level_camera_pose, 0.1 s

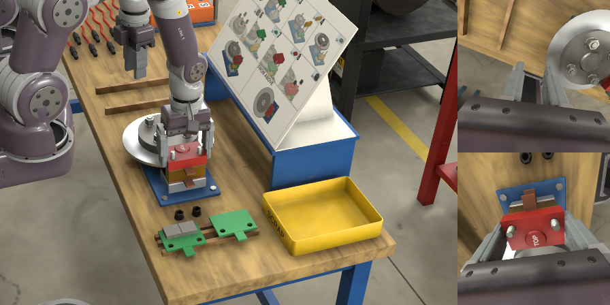R -40 978 1319, 0 100 0, -93 0 -37, 88. L -166 897 1535, 0 100 0, 58 1 -81, 32. Base. Camera 1070, 3 59 81, 100 -6 0
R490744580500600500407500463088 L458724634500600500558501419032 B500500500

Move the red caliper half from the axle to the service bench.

R490744580500600500407500463078
